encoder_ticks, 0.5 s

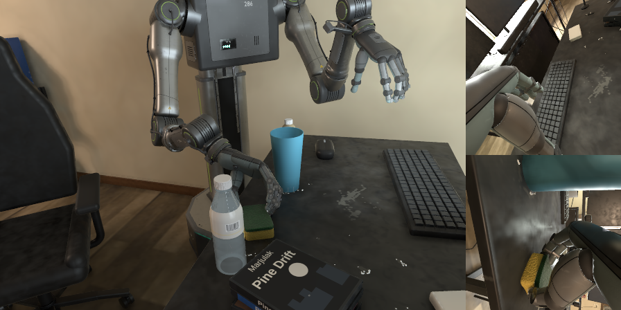R joints 24 16 88 37 -58 -82, 773 -280 26, 68 -23 -70, 33 94 0, 52, tips 17 20 148, 25 90 149, 5 89 149, -14 84 144, -33 86 130. L joints 46 -1 108 -4 -115 11, 695 138 232, 0 0 -100, -100 0 0, 114, tips 18 13 147, 25 -124 148, 5 -124 149, -15 -125 145, -33 -123 122. Torso joints 686. Camera 1369 -561 471, -85 34 -41, 40 91 -8
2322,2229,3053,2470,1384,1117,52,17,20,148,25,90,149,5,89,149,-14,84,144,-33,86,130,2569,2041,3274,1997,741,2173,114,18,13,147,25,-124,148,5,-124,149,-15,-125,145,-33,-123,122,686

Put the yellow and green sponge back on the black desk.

2328,2246,3031,2515,1388,1081,37,18,23,148,25,88,149,5,88,149,-14,84,144,-33,86,130,2569,2041,3273,1997,742,2173,114,18,13,147,25,-124,148,5,-124,149,-15,-125,145,-33,-123,122,686
